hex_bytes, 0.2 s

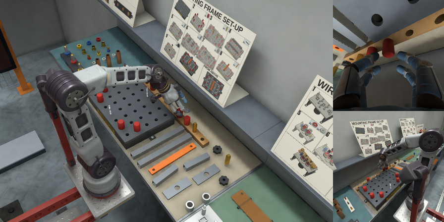R 75 1081 1030, 53 85 5, -10 0 100, 39, tips 18 -28 147, 18 28 147, -18 27 146, -18 -27 147. Base. Camera 1161, 0 73 68, 100 0 0

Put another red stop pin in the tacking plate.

841801860800800800B00800800800800800800800800800800800800800800800
